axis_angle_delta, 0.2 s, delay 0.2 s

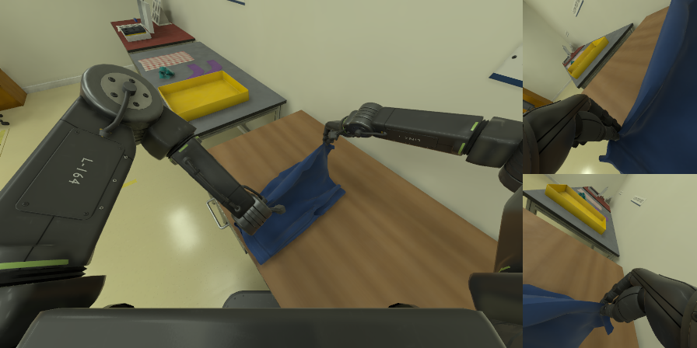R 634 -248 999, 8 1 -100, 98 19 8, 0, tips 13 33 105, 19 43 106, 2 39 106, -10 38 102, -24 40 92. L 394 43 912, 0 0 -100, -94 -35 0, 0, tips 12 -36 106, 21 -41 105, 5 -42 106, -8 -36 47, -18 -35 42. Base. Head 0 52. Camera 130 -1 1442, 62 0 -79, 0 -100 0

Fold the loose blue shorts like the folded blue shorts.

right position: 1.5 1.1 -2.0; rotation: 0.08 -1.00 -0.01 1.0; gripper: 0.1; thumb: 0.4 3.4 -1.9; index: -0.3 -1.9 -1.0; middle: 0.3 -1.0 -0.6; ring: 0.0 0.0 0.1; little: 0.0 0.0 0.0
left position: 0.7 0.5 -1.0; rotation: 0.07 0.03 1.00 1.0; thumb: 0.5 -3.7 -2.0; index: -0.8 1.7 -0.8; middle: -0.2 1.7 -1.1; ring: 0.0 0.0 0.0; little: 0.0 0.0 0.0
base: 0.0 0.0 0.0
head: -0.1 0.0
